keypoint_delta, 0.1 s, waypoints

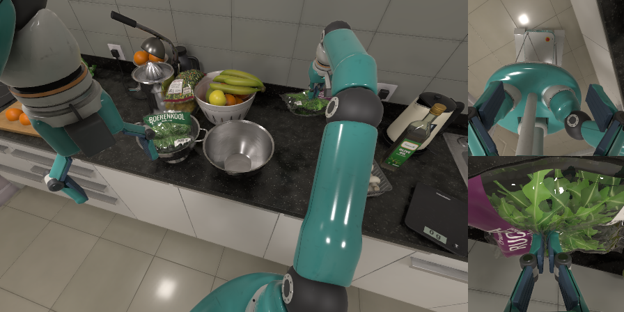R 288 452 673, 9 95 30, -99 11 -5, 4. L -170 262 184, 0 100 0, 73 0 69, 96. Camera 1510, 0 77 64, 100 0 0

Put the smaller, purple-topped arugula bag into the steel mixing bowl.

R480455487507499502499500502 L500500500
